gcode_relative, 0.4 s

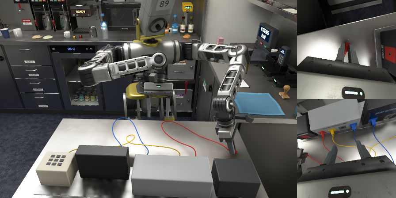R 501 -39 176, 55 -11 -83, -19 -98 -1, 60. L 575 257 23, 21 27 -94, 80 -60 0, 12. Base. Camera 1204 -165 676, -85 11 -52, 13 99 -1

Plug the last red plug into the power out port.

T2 G91 G1 X12.3 Y-4.4 Z28.5 A0.0 B0.0 C-19.4 S0.4
